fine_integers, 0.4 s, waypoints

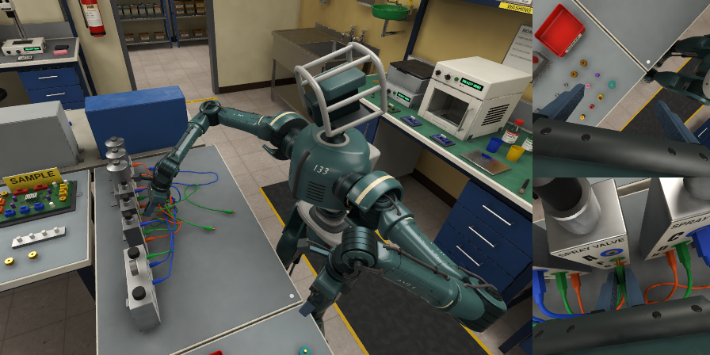R 565 -361 93, 50 -10 -86, -18 -98 1, 14. L 330 317 292, 9 -24 -97, -93 -36 0, 110. Base. Camera 662 571 940, -44 -65 -62, -84 54 3
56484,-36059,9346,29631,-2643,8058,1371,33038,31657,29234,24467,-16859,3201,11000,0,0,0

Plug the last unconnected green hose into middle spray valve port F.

59096,-36611,9300,29568,-2551,8258,0,33216,31594,29157,24466,-16855,3175,11000,-43,9,-4
